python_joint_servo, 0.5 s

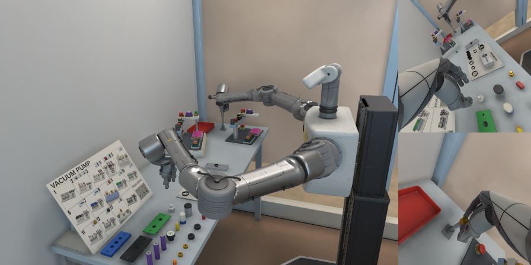R joints 70 72 -82 48 66 -70 82, 675 -789 888, 0 -2 -100, 14 -99 2, 7, tips 17 34 122, 18 67 123, 7 47 78, -11 43 69. L joints 68 64 -51 99 112 -71 -37, 645 217 932, 0 0 -100, -11 99 0, 37, tips 14 -24 134, 26 -77 135, 7 -78 135, -11 -43 71. Torso joints 597. Base. Camera 145 1240 1583, 31 -88 -36, -95 -31 -5
right.servo_j([1.227, 1.250, -1.434, 0.843, 1.146, -1.218, 1.437])
right.gripper.move(0.007)
right.move_thumb(0.017, 0.034, 0.122)
right.move_index(0.018, 0.067, 0.123)
right.move_middle(0.007, 0.047, 0.078)
right.move_ring(-0.011, 0.043, 0.069)
left.servo_j([1.194, 1.122, -0.893, 1.732, 1.952, -1.238, -0.639])
left.gripper.move(0.037)
left.move_thumb(0.014, -0.024, 0.134)
left.move_index(0.026, -0.077, 0.135)
left.move_middle(0.007, -0.078, 0.135)
left.move_ring(-0.011, -0.043, 0.071)
torso.move(0.597)
base.move(0.000, 0.000, 0.000)

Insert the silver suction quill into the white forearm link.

right.servo_j([1.316, 1.335, -1.446, 0.947, 1.155, -1.323, 1.447])
right.gripper.move(0.000)
right.move_thumb(0.017, 0.042, 0.120)
right.move_index(0.020, 0.061, 0.120)
right.move_middle(0.007, 0.047, 0.072)
right.move_ring(-0.011, 0.043, 0.064)
left.servo_j([1.191, 1.123, -0.893, 1.735, 1.951, -1.236, -0.639])
left.move_thumb(0.014, -0.025, 0.134)
left.move_index(0.026, -0.078, 0.135)
torso.move(0.598)
